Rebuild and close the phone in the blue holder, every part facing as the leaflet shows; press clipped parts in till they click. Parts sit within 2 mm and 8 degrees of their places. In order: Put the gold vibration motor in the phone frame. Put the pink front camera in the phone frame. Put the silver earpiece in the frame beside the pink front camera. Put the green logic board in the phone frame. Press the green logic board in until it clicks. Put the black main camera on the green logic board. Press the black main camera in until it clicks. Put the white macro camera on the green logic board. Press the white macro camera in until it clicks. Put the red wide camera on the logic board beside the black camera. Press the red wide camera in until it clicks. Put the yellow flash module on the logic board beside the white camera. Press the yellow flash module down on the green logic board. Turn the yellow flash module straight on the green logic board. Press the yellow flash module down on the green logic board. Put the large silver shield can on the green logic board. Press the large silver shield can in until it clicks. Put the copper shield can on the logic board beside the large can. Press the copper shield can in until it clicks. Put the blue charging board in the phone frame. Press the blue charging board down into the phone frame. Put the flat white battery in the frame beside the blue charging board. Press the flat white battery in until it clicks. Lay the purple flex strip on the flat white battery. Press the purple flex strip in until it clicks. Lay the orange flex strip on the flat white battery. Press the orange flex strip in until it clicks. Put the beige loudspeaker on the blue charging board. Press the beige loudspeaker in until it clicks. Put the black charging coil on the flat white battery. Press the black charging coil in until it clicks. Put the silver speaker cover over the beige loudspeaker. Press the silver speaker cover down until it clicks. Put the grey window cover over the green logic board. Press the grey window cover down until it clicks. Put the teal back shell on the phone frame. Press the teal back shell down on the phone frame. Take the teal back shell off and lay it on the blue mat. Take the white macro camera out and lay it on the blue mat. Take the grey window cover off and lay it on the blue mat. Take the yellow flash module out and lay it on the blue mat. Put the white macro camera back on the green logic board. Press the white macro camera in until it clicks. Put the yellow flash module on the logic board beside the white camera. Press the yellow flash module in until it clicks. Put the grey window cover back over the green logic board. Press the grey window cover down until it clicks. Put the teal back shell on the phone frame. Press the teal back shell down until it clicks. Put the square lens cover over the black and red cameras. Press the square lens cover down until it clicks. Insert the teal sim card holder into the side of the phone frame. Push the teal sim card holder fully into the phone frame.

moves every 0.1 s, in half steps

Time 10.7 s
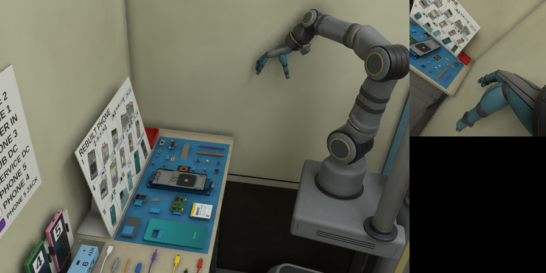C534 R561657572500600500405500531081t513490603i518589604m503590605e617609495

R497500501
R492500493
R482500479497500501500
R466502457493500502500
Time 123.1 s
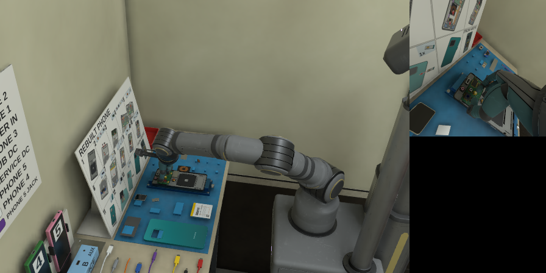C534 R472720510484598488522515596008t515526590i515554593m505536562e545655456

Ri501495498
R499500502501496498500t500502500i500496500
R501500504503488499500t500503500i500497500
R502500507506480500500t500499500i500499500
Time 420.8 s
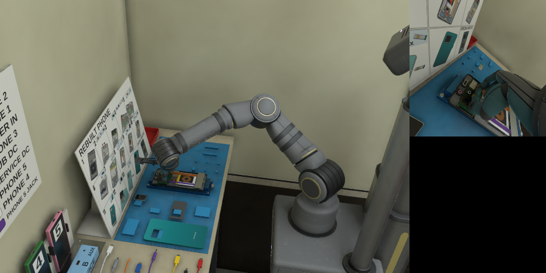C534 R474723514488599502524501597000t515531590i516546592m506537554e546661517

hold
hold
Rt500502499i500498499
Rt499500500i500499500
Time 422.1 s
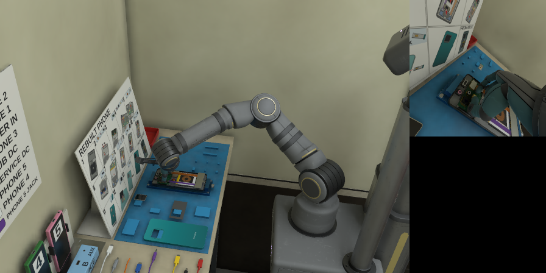C534 R474724514488599502524501597005t515527589i516551592m506537554e546661518

R499494497t500494502
R497488495497500501500t500493502
R497480491493498502500
R496480488488498504500t500500501i499502500m500500503
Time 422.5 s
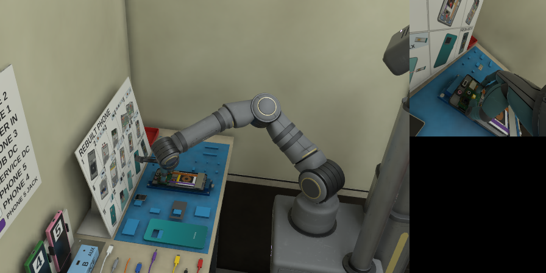C534 R474722513487599500524503597011t515521591i516551592m506537554e547660517

R494484485482498505500t500503500m500500505
R494490485482498505500t499504500i499501500m500500505
R496494488484498503500t500504499m500500505
R496498492
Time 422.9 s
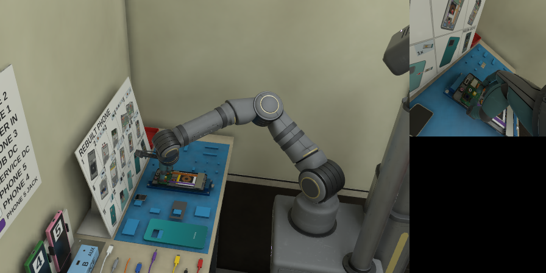C534 R473720511485598490522513597008t515524591i515553592m506537560e548660519

R499500497496500501500
hold
hold
Rm500500501
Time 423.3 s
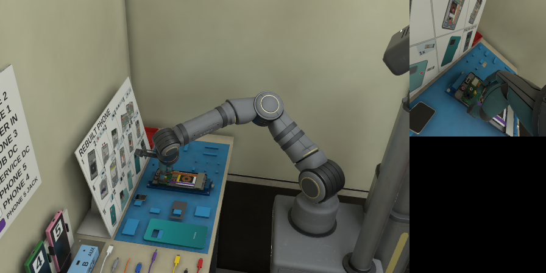C534 R472720510485598488522515596006t515526591i515553592m506537562e548660519

hold
R500502500500498500500
R500508500500496500500
R500514500500496500500
R500516500
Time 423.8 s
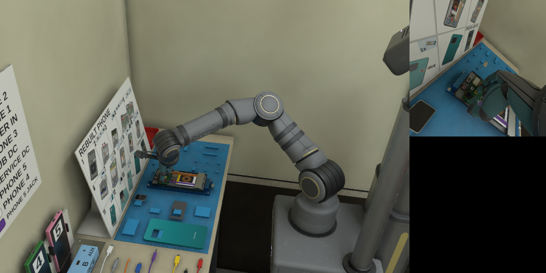C534 R472721510485598488520515597006t515526590i515553592m506537562e548660519

R500518500
R500520500
R501524498
R499528496
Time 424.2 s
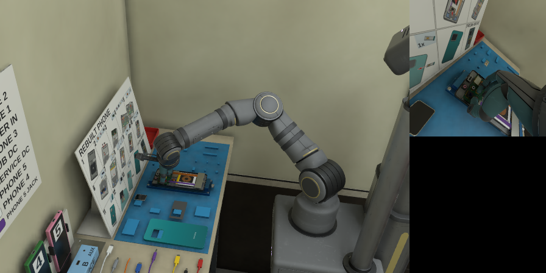C534 R473723511484598489520514597005t515526590i515551589m506537562e548661520

R499530496
Ri499503504
Rt499500501i499503505
Rt499500501
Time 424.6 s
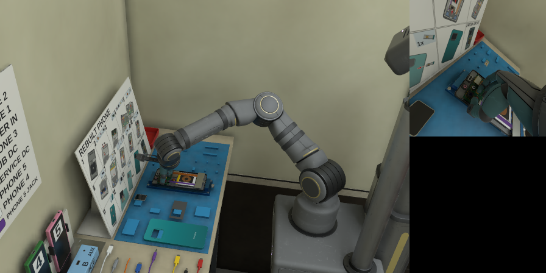C534 R473724511484598489520514597006t515526589i516551588m506537562e548661520

R497520495i499504506
R497508495t499500502i498505507
R497498495
R497490497t499500502i498505507
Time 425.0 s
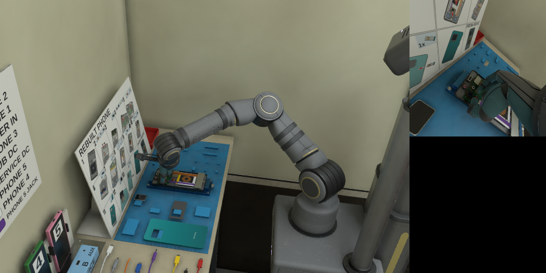C534 R472723510485598489520514597006t514526591i515552592m506537562e548660520

R499484497t499500500i498505505
R500478500t500500499
R502480501
R500486500i501498498
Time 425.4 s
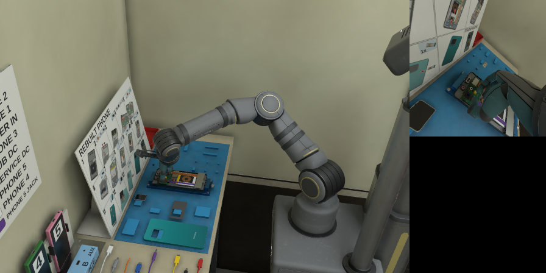C534 R473720510485598488520515597008t514526591i514556596m506537562e549659519

Ri501497497
R499498502i501497496
hold
Ri500499499
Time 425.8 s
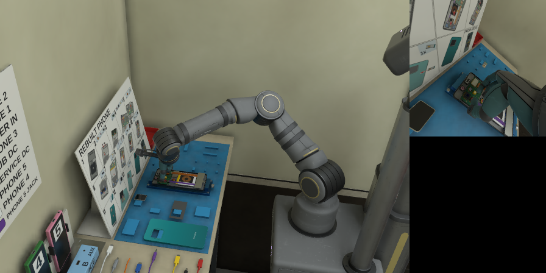C534 R473719510485598488520515597007t514526590i515553591m506537562e549659519

R504500493502498501500t500494500i499506500
R511500480504498499500t499489501i498512500e500500500
R523502463507498498500t499488501i499512500
R533504444509498497500t499491501i499508500
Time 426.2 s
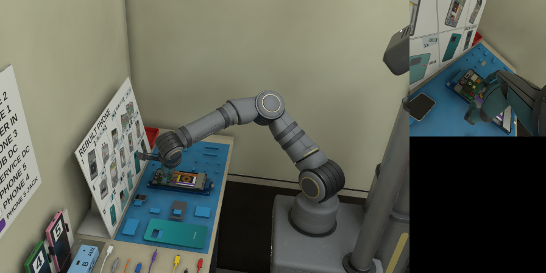C534 R475720506485598491519512597023t514515591i513564592m506537562e549659519

R543508428513498498500t500496500
R547514421516498497500
R545520426514498496500t500499499
R538526437512498496500
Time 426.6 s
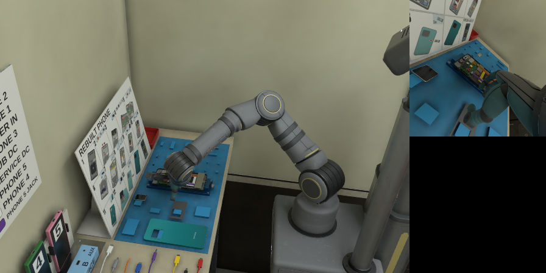C534 R483722493487599499518503598026t514513591i513566592m506537562e548656514

R528528454
R517528474505498497500
R508524488
R503516497
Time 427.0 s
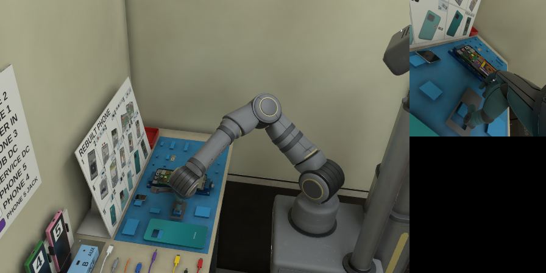C534 R486727488488599503517499599027t513512590i513566592m506537562e545657511

R500510500
R499504502
hold
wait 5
R500504500500502500500
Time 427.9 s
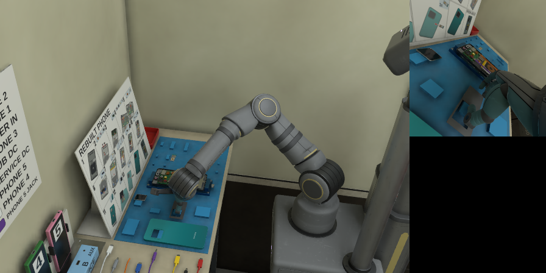C534 R486728488488599502517500599027t513512590i513566592m506537562e544657511

R500506500
R500508500
R499506502
hold
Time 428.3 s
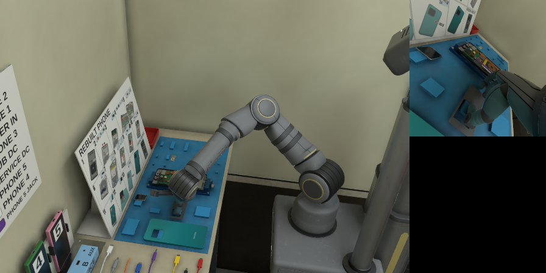C534 R486729488488599502518500598027t513512590i513566592m506537562e544658511

hold
Rt500504500i501495500
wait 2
Rt500503500
hold
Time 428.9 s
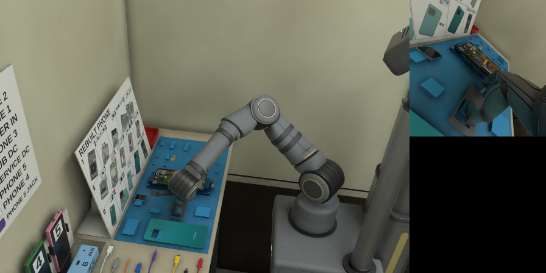C534 R486729488488599502518500598021t513516590i514561592m506537562e544658511

Rt501502501
Rt500499500i500498499m500500499
Rt500501500i500496499m500500497
Ri500495499
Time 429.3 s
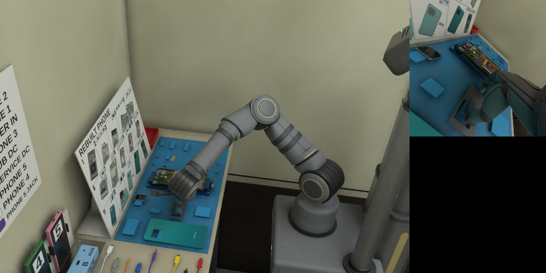C534 R486729488488599502518500598020t514516590i514560591m506537561e544658511

R500498500t500502500m500500497
Rm500500497
R499496502
R499492502i501496499m500500498
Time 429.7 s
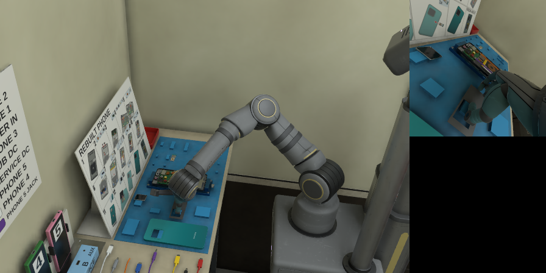C534 R486729488488599502518500598020t514516591i514560592m506537558e544658511

R499490502t500501499i501497499
R500490500t499500499m499500500
Ri500498499m500500501
Rm500500502
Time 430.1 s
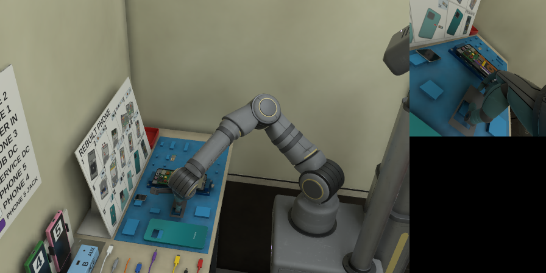C534 R486728488488599503518500598021t513516591i514560592m505537557e544657511

Rt500501500
Rt500502499i500497499
hold
R498490506m500500499
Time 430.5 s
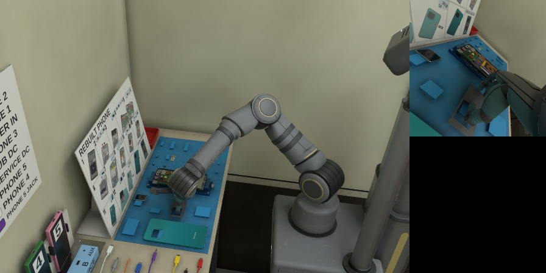C534 R486727488488599503518500598020t513516591i514560592m505537559e544657511

R495476515
R485462539499500502500e518492516
R473460569
R464466598499502502500
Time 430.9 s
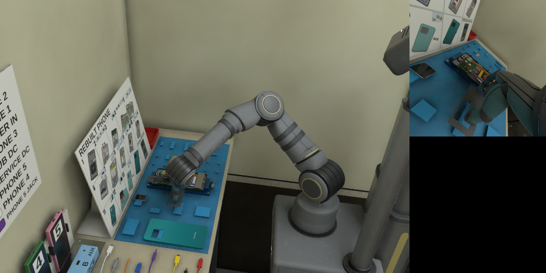C534 R483721496488599502518500598020t513516591i514560592m505537558e547656513

R459478613499502502500
R459490611
R463500601499500502500
R471506577
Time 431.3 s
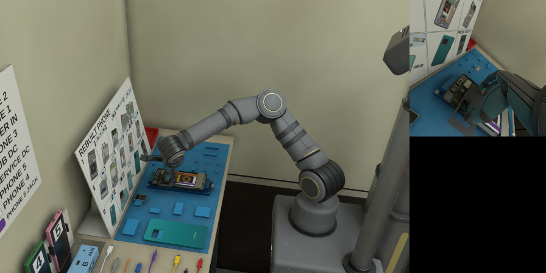C534 R476720513487599502519501598020t513516591i514560592m505537558e550657518

R481510551499500502500
R491510527
R495508515
R498506508499500502500
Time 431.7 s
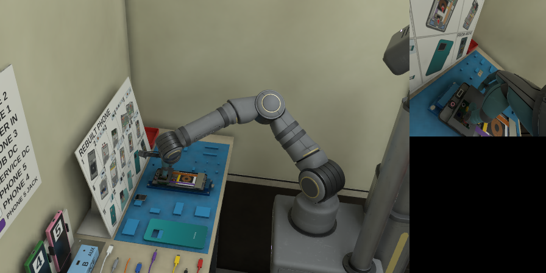C534 R474721520487599501519501598020t513516591i514560592m505537558e550658520

hold
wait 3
R499500502
hold
hold
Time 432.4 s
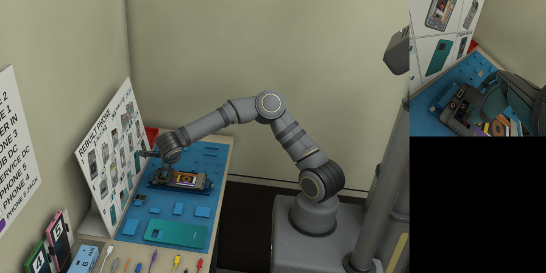C534 R474722520486599501519502598020t513516591i514560592m505537558e550659520

R500502500
R500504500500498500500
R500506500
R500506500
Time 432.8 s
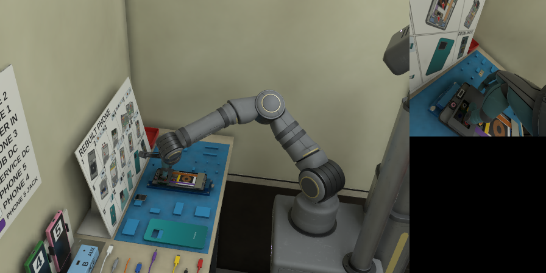C534 R474723520486599501518502598020t513516591i514560592m505537558e550659520

hold
hold
hold
Rt500501500
Ri500499500
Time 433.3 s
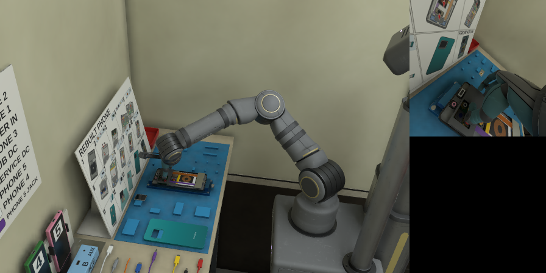C534 R474723520486599501518502598020t513516591i514560592m505537558e550659520

Rt500499500i500501500
Rt500498500i500502500
Rt500497500i500503500
Rt499497500i499505500m500500502
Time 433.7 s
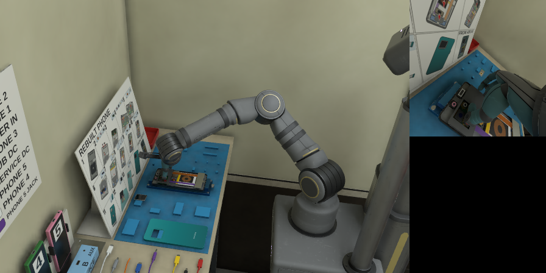C534 R474723520486599501518502598023t513514591i514562592m505537558e550659520

Rt500499500m500500503
Rm500500504
hold
hold
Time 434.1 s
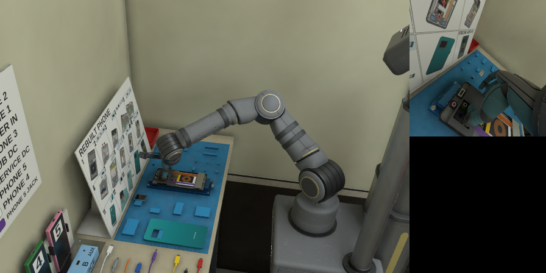C534 R474723520486599501518502598026t513513591i513566592m505537562e550659520

R499498502
R499496502
R500494500
R500492500t500503500i500497500
R499488496498500499500t501509500i501491500
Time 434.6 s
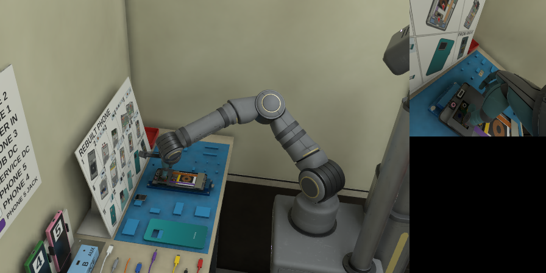C534 R474722520486599501518502598024t513514591i513564592m505537562e550659520

R499488489494500500500t501512500i501488500
R498488480489498501500i501492500e502504507
R498492474485498501500i501495500
R498494474485498501500t499497500i500499499
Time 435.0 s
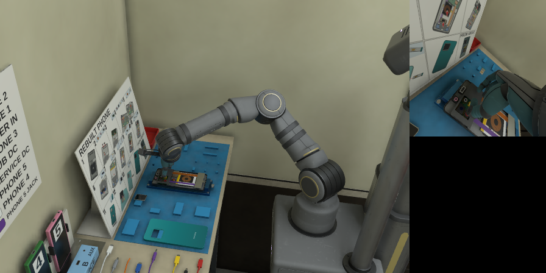C534 R473720516486599494517509598008t514525591i515554592m505537562e550659521

R497496476485498499500t500495499i501496499m500500498
R499498483489498501500t500498500i500499500m500500501
R500500487t501503500m500500501
R500500494496500501500
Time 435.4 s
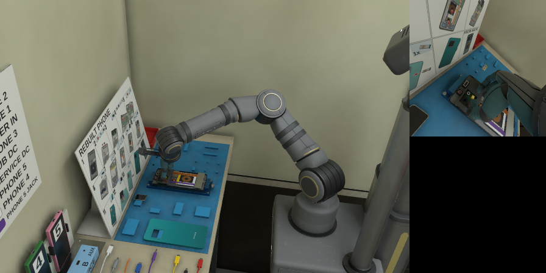C534 R473720513485598488516514598009t514523591i515553592m506537562e551659521

Rt500501499i500499499
Rt500502499i500497499m500500498
Rt500499500i500499500m499500500
Rt500502499i500498499m500500499
R500500500t500501500i500501500m500500501
